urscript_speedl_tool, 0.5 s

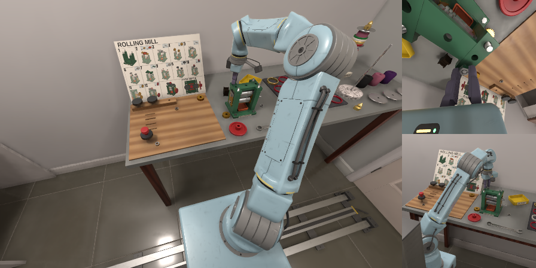R 151 393 630, -1 100 0, -39 0 -92, 16. Base. Camera 557, 0 78 63, 100 0 0

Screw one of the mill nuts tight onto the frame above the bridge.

speedl(in_tool([-0.013, -0.007, 0.000, 0.01, 0.00, 1.96]), a=5)
rq_move(255)
set_base([0.000, 0.000, 0.000])
